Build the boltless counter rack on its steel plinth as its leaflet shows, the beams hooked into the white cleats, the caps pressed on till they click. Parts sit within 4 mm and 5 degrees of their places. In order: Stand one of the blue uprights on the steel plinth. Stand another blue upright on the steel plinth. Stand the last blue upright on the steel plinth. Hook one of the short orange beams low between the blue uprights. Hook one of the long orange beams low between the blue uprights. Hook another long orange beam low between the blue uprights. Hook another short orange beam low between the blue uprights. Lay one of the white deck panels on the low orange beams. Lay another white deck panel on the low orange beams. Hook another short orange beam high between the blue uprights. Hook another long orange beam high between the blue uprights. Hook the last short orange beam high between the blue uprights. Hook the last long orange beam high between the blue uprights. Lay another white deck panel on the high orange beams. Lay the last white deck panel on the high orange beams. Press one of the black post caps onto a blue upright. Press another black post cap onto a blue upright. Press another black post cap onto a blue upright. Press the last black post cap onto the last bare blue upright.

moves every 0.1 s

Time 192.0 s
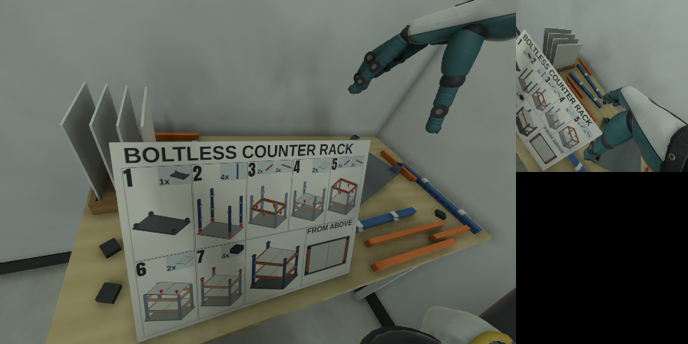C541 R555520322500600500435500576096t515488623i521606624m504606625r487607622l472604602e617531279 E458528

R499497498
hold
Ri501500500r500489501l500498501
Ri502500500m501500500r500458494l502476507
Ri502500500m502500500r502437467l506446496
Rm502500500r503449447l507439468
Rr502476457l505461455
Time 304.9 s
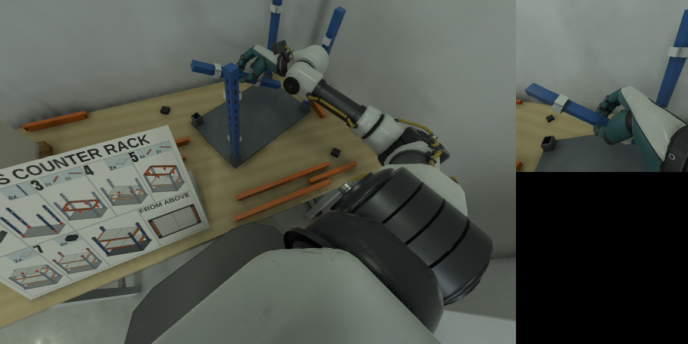C562 R496608392430571496470476592015t514531624i523560625m506561624r491541558l479538554e589588310 E462557

hold
hold
hold
R496494497497499503500
R491489496494499506500
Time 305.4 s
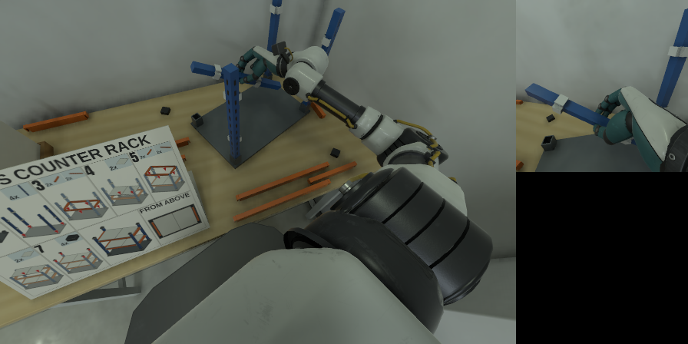C562 R496609392430571496470476592015t514531624i523560625m506561624r491541558l479538554e589589310 E462557

R486482494490498509500
R483478493487497510500
R481473490486495511500
R480471488486494512500
R480469486486493512500
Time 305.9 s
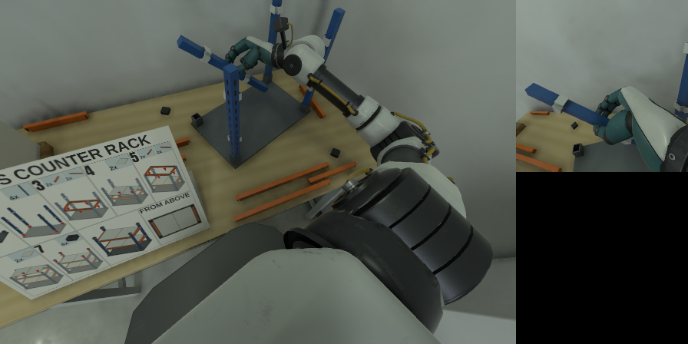C562 R487598388419555478467490594015t514531624i523560625m506561624r491541558l479538554e585588314 E462557

R480467485486492512500
R481466483487491512500
R482467483488490512500
R484472485488490512500
R484478488488490512500
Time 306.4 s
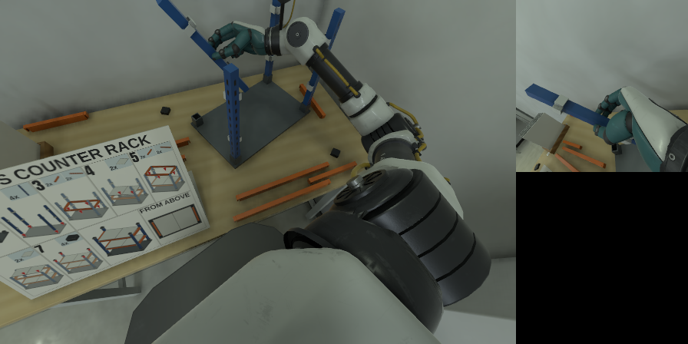C562 R478582380416530456454503589015t514531624i523560625m506561624r491541558l479538554e580588318 E462557

R485488492488491513500
R484495495488491513500
R483503497489491514500
R480508497490491514500
R478513496490492515500
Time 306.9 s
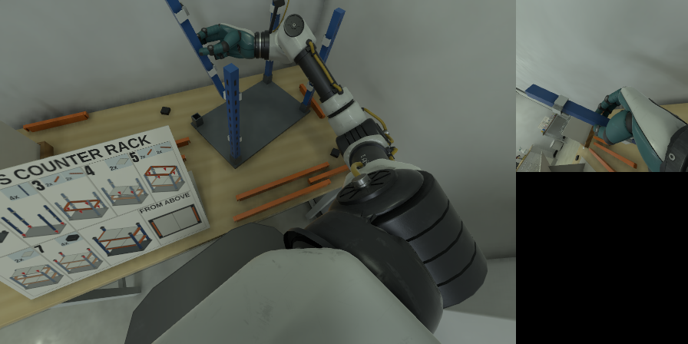C562 R470580378420502440440507580015t514531624i523560625m506561624r491541558l479538554e567596320 E462557

R476514494491492515500
R476513492492493515500
R478510491494494513500
R485511493496496509500
R492513495498498505500
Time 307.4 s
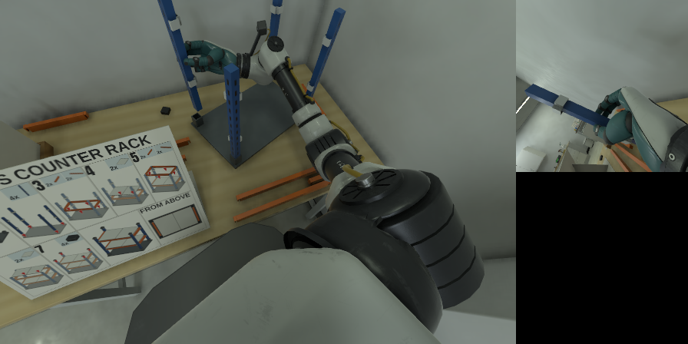C562 R461586375430477432430502572015t514531624i523560625m506561624r491541558l479538554e551604319 E462557

R497510498499499502500
R499504498
hold
R500499498
hold
